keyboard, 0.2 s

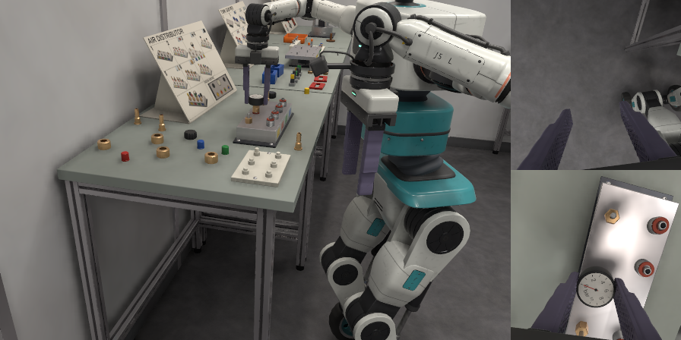R 13 440 1436, 0 100 0, 99 0 -14, 49. L 186 361 734, 0 100 0, -15 0 99, 68. Base. Camera 1390, 1 43 90, 100 -2 0

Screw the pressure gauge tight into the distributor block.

R> z12
